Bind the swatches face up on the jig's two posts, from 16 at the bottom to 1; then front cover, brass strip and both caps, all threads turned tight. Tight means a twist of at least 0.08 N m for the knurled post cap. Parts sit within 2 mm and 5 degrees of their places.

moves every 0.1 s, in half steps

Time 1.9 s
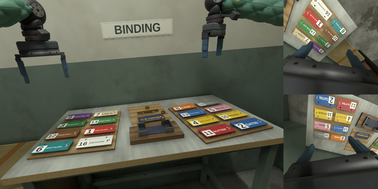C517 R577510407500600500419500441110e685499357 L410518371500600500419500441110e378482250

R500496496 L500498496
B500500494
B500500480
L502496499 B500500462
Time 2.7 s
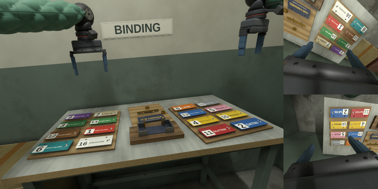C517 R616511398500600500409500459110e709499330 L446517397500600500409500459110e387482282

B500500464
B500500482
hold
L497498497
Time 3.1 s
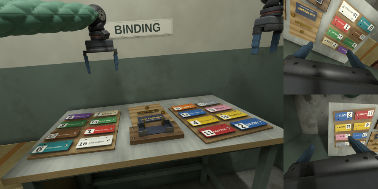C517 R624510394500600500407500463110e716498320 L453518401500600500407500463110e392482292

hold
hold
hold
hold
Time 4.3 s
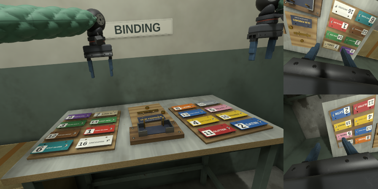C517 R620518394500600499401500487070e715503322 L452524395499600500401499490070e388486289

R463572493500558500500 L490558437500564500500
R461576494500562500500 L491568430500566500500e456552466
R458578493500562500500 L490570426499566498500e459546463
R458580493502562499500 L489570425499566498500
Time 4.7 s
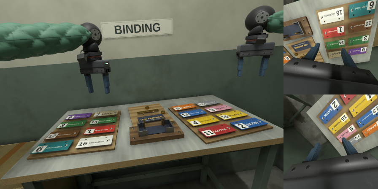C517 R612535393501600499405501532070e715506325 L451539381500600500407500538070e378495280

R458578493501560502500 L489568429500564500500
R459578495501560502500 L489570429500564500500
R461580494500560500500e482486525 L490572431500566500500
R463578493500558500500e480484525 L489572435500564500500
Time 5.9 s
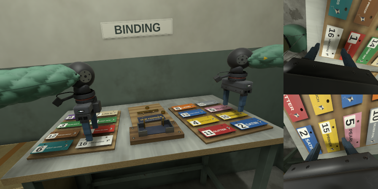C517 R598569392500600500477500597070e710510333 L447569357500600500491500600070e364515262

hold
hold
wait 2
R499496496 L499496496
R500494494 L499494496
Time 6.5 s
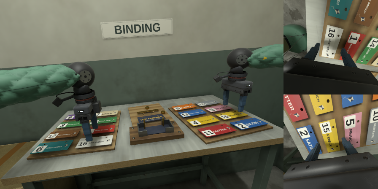C517 R598569392500600500477500597070e710510333 L447569357500600500492500600070e364515262

hold
hold
hold
L501510497
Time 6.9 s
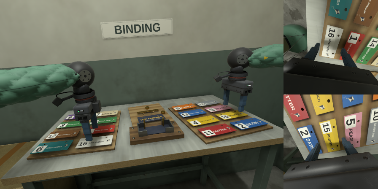C517 R598568391500600500477500597070e710510333 L447569357500600500492500600070e364515262

L502522499
L502530499
L502530499
L501528497
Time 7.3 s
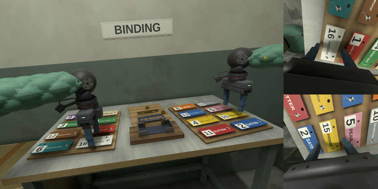C517 R598568391500600500477500597070e710510333 L448575358500600500492500600070e364518263

L499526498
L499518498
L499508498
hold
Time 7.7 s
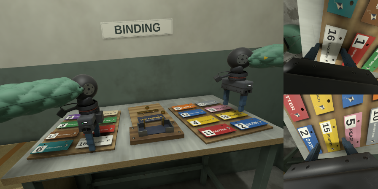C517 R598568391500600500477500597070e710510333 L448579358500600500492500600070e364520263

L499498498
L499498498502502499482
hold
L499498496500500500500
hold
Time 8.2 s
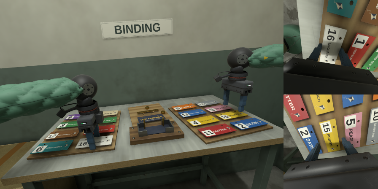C517 R598568391500600500477500597070e710510333 L448579357500600500492500600055e364520263

R499496498 L501490497
L502478499
L511466500e509484516
L525456503e516476528
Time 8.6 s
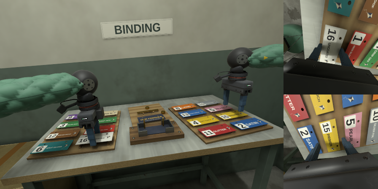C517 R598568391500600500477500597070e710510333 L449574358500600500492500600055e364518263

L548450507e521474541
L570446513500498500500
L586452515
L595458518
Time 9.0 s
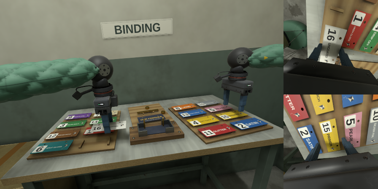C517 R598568392500600500477500597070e710510333 L465564361500600500491500600055e370512274

L598470519e552478582
L598482519499498498500e556480581
L600490518
L604498518502498499500
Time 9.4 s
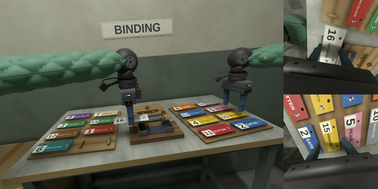C517 R598568391500600500477500597070e710510333 L486561365500600500490500600055e382507291

L597502517
L581504515e558498565
L566504510499498498500
L545504506
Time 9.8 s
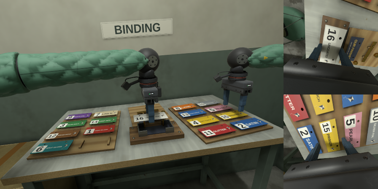C517 R598568392500600500477500597070e710510333 L503562369500600500489500599055e393506304

L527504502
L513500501502500499500
L506498500
hold
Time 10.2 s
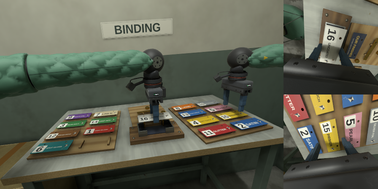C517 R598568391500600500477500597070e710510333 L506563369500600500489500599055e396507307

hold
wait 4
R499504498 L499502498500498500500
R499510498e497508508 L500508500
R499514498e494514511 L498514501
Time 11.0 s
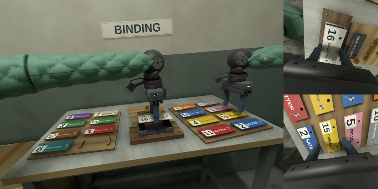C517 R598570392500600500477500597070e710511333 L506564369500600500488500599055e396507307

R499512498e494514511 L497516499
R499512498 L499516496
R499512498 L500518496
R499512498 L499518498
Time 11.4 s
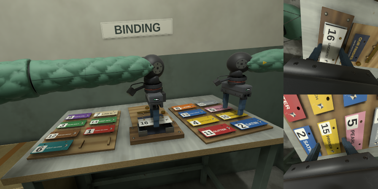C517 R598573392500600500477500597070e710513334 L506568370500600500488500599055e396510307

R499514498 L499520498
R499514498502502499500 L499520498
R499512498 L499518498
R499512498 L499516498
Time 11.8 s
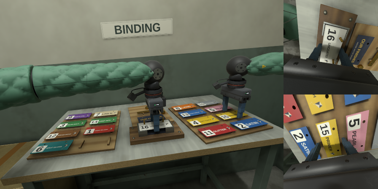C517 R598577392500600500478500597070e710514334 L506573370500600500488500599055e396512308

R499512498 L499514498
R499508498 L499508498
R499504498 L499502496e507502506
R499500496 L499500496
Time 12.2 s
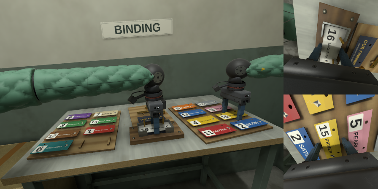C517 R598579392500600500478500597070e710515334 L506576370500600500488500599055e396513308

R499498496
hold
R499496498500500500482 L499496498500500500510
hold
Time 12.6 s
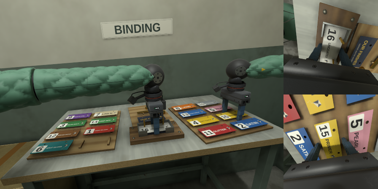C517 R598580392500600500478500597064e710515334 L506576370500600500488500599055e396513308

hold
hold
R499494498 L499496498
R497484499 L499484498
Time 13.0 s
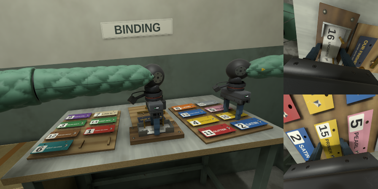C517 R598579392500600500478500597055e710515334 L506576370500600500488500599065e396513308

R494472496 L499468498500500500505
R477464490 L497448499
R455462486500502500500e467466535 L490438502
R428464482e449448551 L462442513
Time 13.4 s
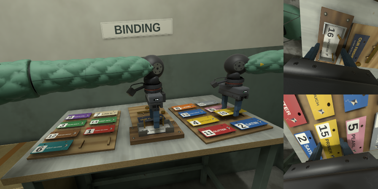C517 R593573391500600500478500598055e707511337 L505567370500600500488500599070e396509307

R409468476500502500500e436440560 L433456527
R402472475500504500500 L410474538500502500500e470498469
R402474475 L403490543e471506471
R402476475 L401500544e472514473
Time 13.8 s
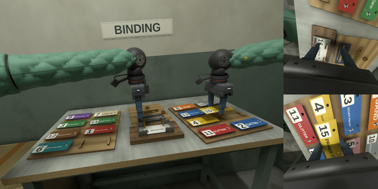C517 R573568386501600500480500598055e693498349 L488561378500600500489500599070e389507300

R401476473501502502500 L401510544e472522474
R403476474501504502500 L403516543501502502500e480524482
R401476473500504500500 L401522544e479524480
R401480473500504500500 L403524543
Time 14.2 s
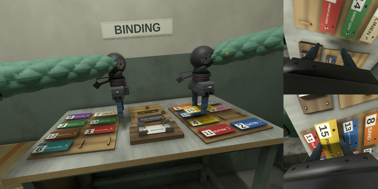C517 R552563381500600501483499598055e675487360 L468565388500600499490501600070e383511294

R398484472 L403524543502502499500
R399490474499502503500 L415522536
R399494474498504501500e390474544 L430518530
R398498472e386474539 L451512522
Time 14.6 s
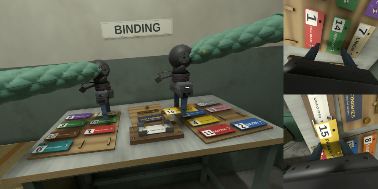C517 R531562376500600500485500599055e654480369 L449570397501600500491500600070e380515290

R401502473501502502500e389482536 L467506513501502502500
R410504476501502502500e400492531 L479502506
R425504480501504502500e410492523 L490500502
R447504485e432502519 L497500499
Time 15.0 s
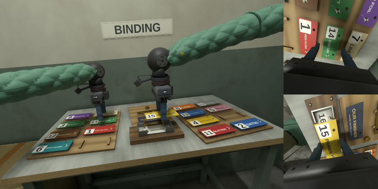C517 R512563371500600500487500599055e634476375 L444571399500600500492500600070e379516290

R463502489501502502500
R480502493500502500500
R491500495
R497498497
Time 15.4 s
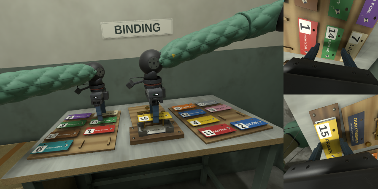C517 R506564370500600500489500599055e627475376 L444571399500600500492500600070e379516290

hold
hold
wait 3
R504498500 L502496499
hold
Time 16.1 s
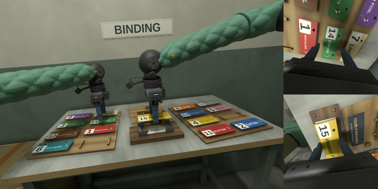C517 R506564370500600500488500599055e628475376 L444571399500600500492500600070e379516290

hold
L502498499
hold
hold
L501496497
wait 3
R500500496 L502502499
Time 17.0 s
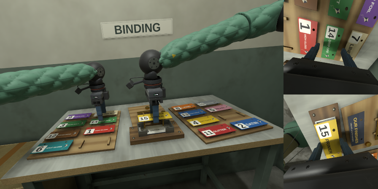C517 R506564370500600500489500599055e628476376 L444571399500600500492500600070e380516290

R500502494 L502506499
R500506494 L501508497
R501508497 L501508497
R501512497 L502508499
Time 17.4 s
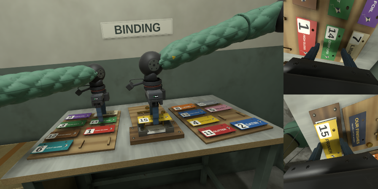C517 R506566369500600500488500599055e627476377 L444574399500600500492500600070e379517290

R501516497 L502506499
R501520497 L501506497
R502522499 L501508497
R502524499 L501508497
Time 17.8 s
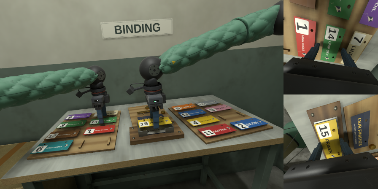C517 R506570369500600500488500599055e626478378 L444576399500600500492500600070e379518290

R500524500501500502500 L502508499
R499518498 L502508499
R501514497e487510505 L501508497e506506509
R501508497 L501506497
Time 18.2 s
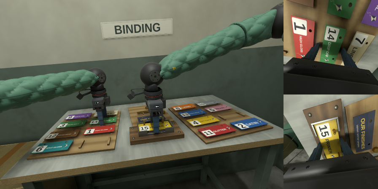C517 R506575369500600500488500599055e626480379 L444578399500600500492500600070e379519290

R501504497 L501502497
L502500499
hold
R502496499500500500510 L502498499500500500482
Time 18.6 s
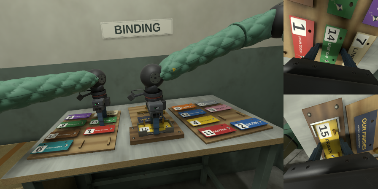C517 R506576369500600500488500599055e626480379 L444579399500600500492500600070e379519290

hold
L501496497
hold
R499496498 L501494497
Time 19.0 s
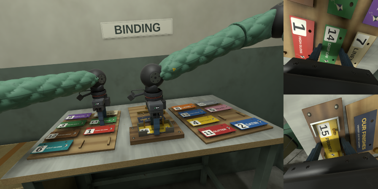C517 R506576369500600500488500599065e626480379 L444579399500600500492500600055e379519290

R499484498 L502484499
R502468499500500500505 L506472498
R504450500 L522460489
R510438504 L539454480
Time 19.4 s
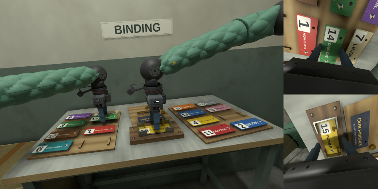C517 R506570370500600500488500599070e627478378 L446574398500600500492500600055e380517290

R533444519 L559454470500498500500
R558458537500498500500e559502485 L574458464e516482517
R573478548500496500500e569512485 L584462462e520480522
R578492550500496500500e571524489 L586464461e522484523
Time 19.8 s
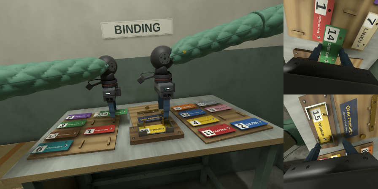C517 R518561378500600500487500599070e640477373 L463565390500600500491500600055e382512292

R579502552502496499500e571532489 L587472459e524490527
R579506552502494499500e566534488 L588478456500498500500e525492529
R576512549e560536489 L586484457e527494530
R576518549500496500500e558536488 L588490456e530496533
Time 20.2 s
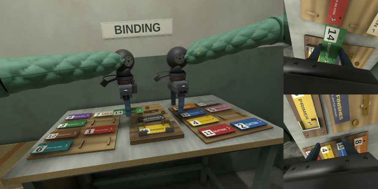C517 R535564389500600500483500599070e656483370 L481561381499600501490499599055e386508297

R576524549500496500500e553538487 L588498456e531500535
R573526548499494498500e549538487 L588502456499498498500e533502540
R567524544e541536490 L579504460e534504536
R556520538502496499500e533530491 L566504467e530506533
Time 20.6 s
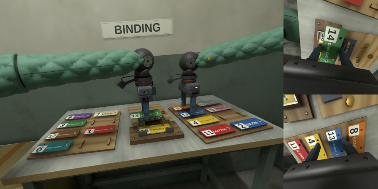C517 R550569399500600500480500598070e669490365 L499562373500600500489500599055e393506303

R543514528502496499500e523522493 L550504474e526506526
R529508519502496499500 L535504480
R515502511 L518502486500498500500
R509500505500498500500 L510500492
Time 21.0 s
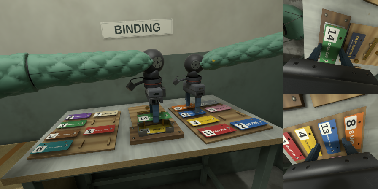C517 R556572403500600500478500597070e674493363 L506563370500600500488500599055e396506307

L503498497
hold
hold
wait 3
R497496497 L497498497
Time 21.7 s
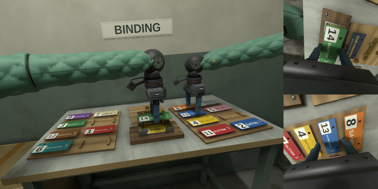C517 R556572404500600500477500597070e674494363 L506563370500600500488500599055e397506307

hold
R497496497 L497496497
hold
hold
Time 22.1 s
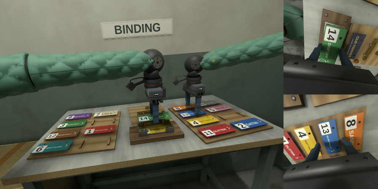C517 R556572404500600500477500597070e674494363 L506563370500600500488500599055e397506307

R499502498 L501504497
R499506496 L501508497
R499510496 L499512498
R499510498 L499516496
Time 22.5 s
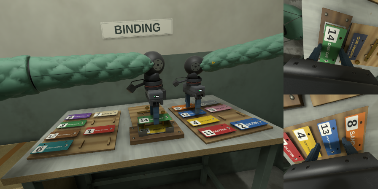C517 R556574403500600500477500597070e674494363 L506566370500600500488500599055e397507307

R499510498 L499520496
R499508498 L499522498
R499510496 L499524498
R499510496 L499524498
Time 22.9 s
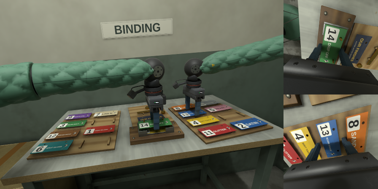C517 R556577403500600500477500597070e674496364 L506571370500600500488500599055e396510308

R499510498 L499520498
R499508498 L501516497
R499506498 L500508496
R499504496 L499502496
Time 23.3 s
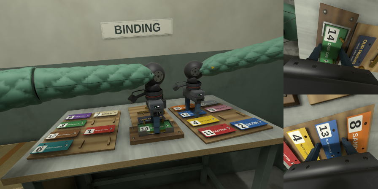C517 R556579403500600500477500597070e674497364 L506575370500600500488500599055e396513308

hold
R499498498
R499496498500500500482 L499496498500500500510
hold
hold
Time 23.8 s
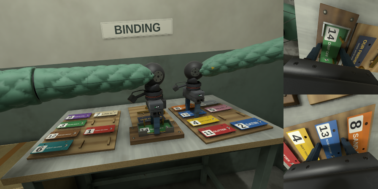C517 R556579403499600500477500597056e673497365 L506575370500600500488500599065e396513308

L499498498
R499494498 L499496498
R499484498e489492504 L499484498e503494503
R496472495 L499468498500500500504e503486501
